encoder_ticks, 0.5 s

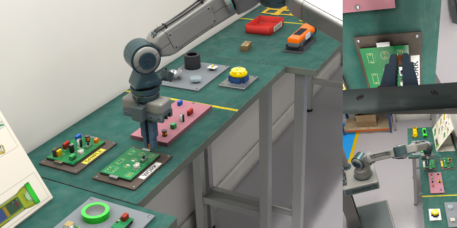R joints -146 -66 -120 85 -61 66 -37, 651 -4 51, 0 -1 -100, -96 27 -1, 7. Torso joints 512. Camera 228 1155 700, 27 -86 -42, -96 -27 -7
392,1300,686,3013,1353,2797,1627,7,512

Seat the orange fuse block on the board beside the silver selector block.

389,1292,681,3015,1346,2788,1631,0,512
